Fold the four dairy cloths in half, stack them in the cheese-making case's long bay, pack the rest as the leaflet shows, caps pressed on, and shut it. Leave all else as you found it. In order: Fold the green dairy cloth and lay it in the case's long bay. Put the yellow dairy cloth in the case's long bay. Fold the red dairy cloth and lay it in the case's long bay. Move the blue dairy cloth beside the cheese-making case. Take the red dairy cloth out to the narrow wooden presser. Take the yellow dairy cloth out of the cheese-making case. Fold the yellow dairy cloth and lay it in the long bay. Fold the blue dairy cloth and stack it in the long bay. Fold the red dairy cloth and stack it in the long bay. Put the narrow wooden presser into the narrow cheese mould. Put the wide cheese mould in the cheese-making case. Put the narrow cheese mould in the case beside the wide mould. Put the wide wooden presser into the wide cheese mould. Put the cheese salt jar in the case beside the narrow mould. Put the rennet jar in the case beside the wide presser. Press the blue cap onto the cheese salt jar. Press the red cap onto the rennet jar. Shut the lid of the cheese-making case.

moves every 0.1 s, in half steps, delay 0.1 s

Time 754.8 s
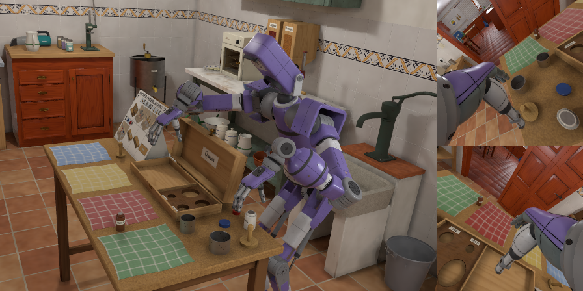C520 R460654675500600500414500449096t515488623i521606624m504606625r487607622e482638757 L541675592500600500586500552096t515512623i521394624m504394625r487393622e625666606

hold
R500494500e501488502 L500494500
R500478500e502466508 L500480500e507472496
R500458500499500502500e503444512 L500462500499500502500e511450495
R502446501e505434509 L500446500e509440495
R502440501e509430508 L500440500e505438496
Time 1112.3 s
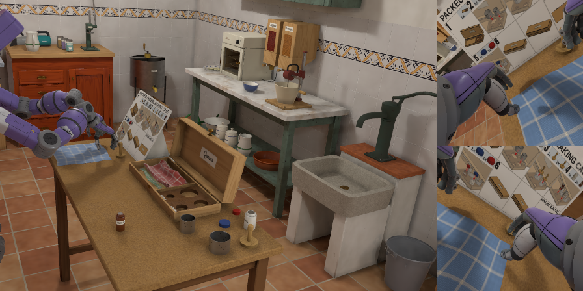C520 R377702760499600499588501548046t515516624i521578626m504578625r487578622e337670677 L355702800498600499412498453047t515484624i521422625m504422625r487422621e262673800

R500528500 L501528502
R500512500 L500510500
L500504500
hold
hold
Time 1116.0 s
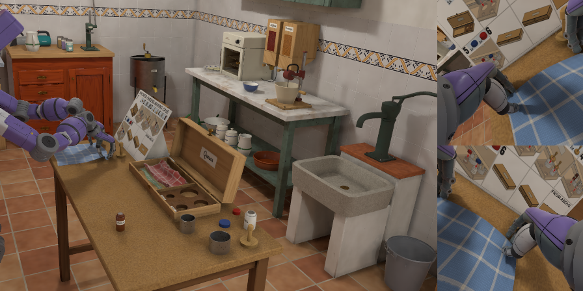C520 R378711761499600500588501548018t515525624i521561625m504553626r487548621e335673677 L356711801500600499412500452025t515482624i522440628m504443625r487446621e261676798

Ri500496500m500495499 Li499508498m500505500r500505500
Ri500496500 Lm500505500r501505500
Ri500495500 Lt501490499i499506498m500502499
Ri500495500 Lt502477496i499513495m501506497
Ri500495500m501497500 Lt503466490i498519491m501509495
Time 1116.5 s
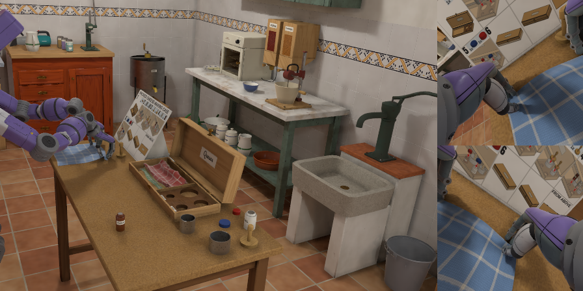C520 R378711760499600500588501548012t516525624i521555625m503549626r487547621e335673677 L356711801500600499412499452017t515480624i521450625m503447626r488453622e261676798

Ri500494499 Lt503470489i498517491m501511496
Ri500493498 L498506499t503476490i497513492m501509497
Rt500515498i499492497m501496498 Li498514492
Rt502527493i499489495m501492496 Lt504478491m500506498
Rt503535487i498485492m501489494 Lt504478491
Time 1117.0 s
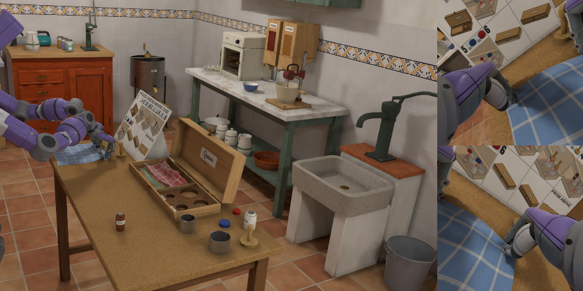C520 R378711760499600500588501548006t516527624i521547624m504548626r487547621e335673677 L356712800499600499412499452000t514462621i521456623m505455622r488454622e261676798

hold
Rt502530487 Lt505478491m502506498
Rt502530487i497484493
Rt502530487 Lt505477490
Rt502531487i497483492
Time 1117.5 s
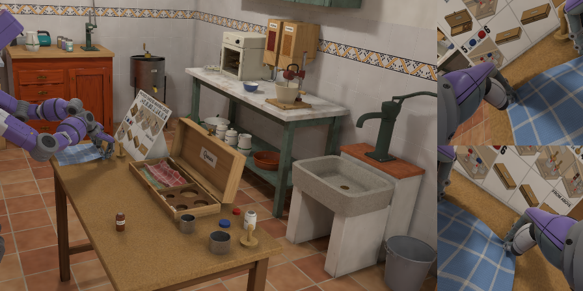C520 R378711760499600500588501548000t517533624i521546624m504547625r487547621e335673677 L356712800499600499412499452000t514462622i521456623m503457623r488454621e261676798

Rt502532486i497484491
Rt502532486i497483491
hold
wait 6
L498504501t504481492i498511494m501502498r499496501
L498502501t503497499i500493501m500488502r498487502
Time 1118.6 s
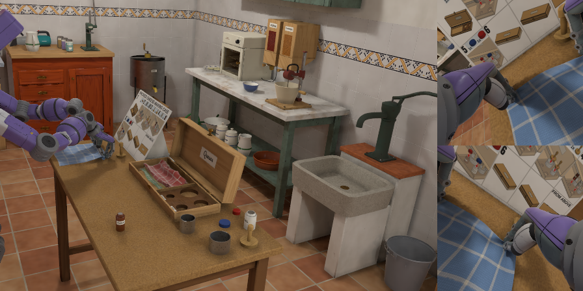C520 R378711760499600500588501548000t517534624i521546624m504547625r487547621e335673677 L356712800499600499412499453000t514461622i521456623m503457623r488454621e261676798

L500500500t501517503i502474503m499471503r498476502
L500498500t501525503i500468502m500468502r500471499
L501494502i500467501m501475501r501478499
L501494502502500499500i498475498m502479498r502489498
L502492499t500504500m501490499
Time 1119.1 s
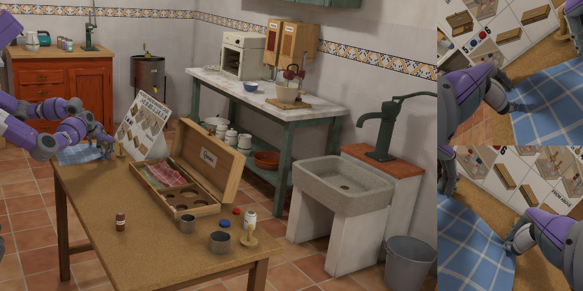C520 R378711760499600500588501548000t517534624i521546624m504547625r487547621e335673677 L355710800499600499412498452045t515484625i522422626m504424625r487422622e261676799

L500492500i499500500m500497500
L500492500499500498500i501505501m499503501
L500492500i501506502
L500494500
L500494500
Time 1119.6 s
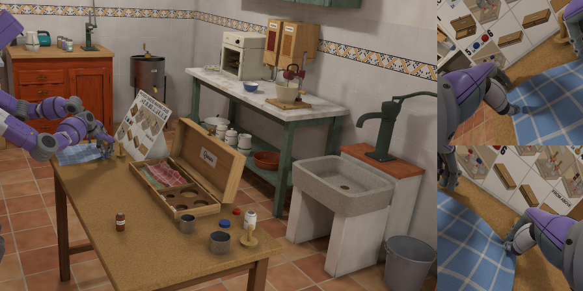C520 R378711760499600500588501548000t517534624i521546624m504547625r487547621e335673677 L355708800500600500412500453051t515486625i521420625m504420625r488421621e261676799

L500496500i500501500
hold
hold
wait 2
L504502501500502500500
L506506500
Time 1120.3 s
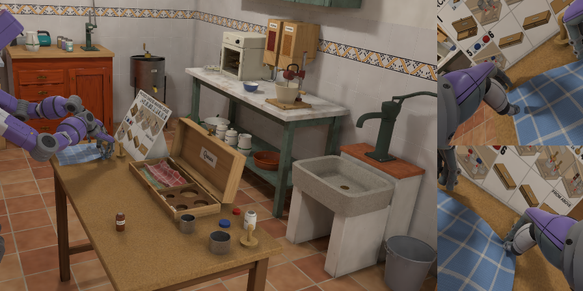C520 R378711760499600500588501548000t517534624i521546624m504547625r487547621e335673677 L355707800500600500412500453050t515486625i521421626m504420625r488421621e261675799

L510510497500502500500
L510514497501504502500
L508516498e502496501
L504518499
L502514501
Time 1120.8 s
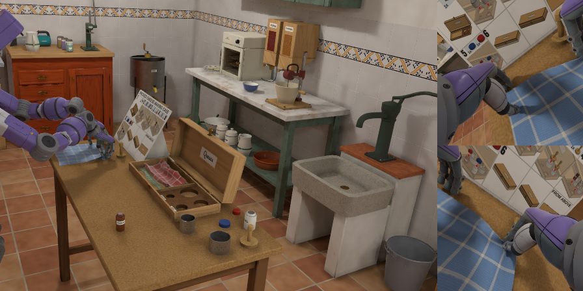C520 R378711760499600500588501548000t517534624i521546624m504547625r487547621e335673677 L357711800499600500411499455050t515486625i521421626m504420625r488421621e262675799

L500510500
hold
Li500499500
hold
hold
Lt500495500i500505500m500505500r500505500
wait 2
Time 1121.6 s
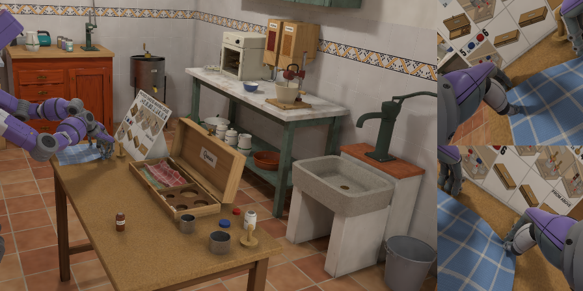C520 R378711760499600500588501548000t517534624i521546624m504547625r487547621e335673677 L357711800499600500411499455049t515486625i521421626m504423625r488423621e262675799

Lt500495500i500506500m500505501r500504500
hold
Lt500499500i500506500m500503500
Lt501495499i500503499r499503500
Lt501484497i500508498m500505498r499504500
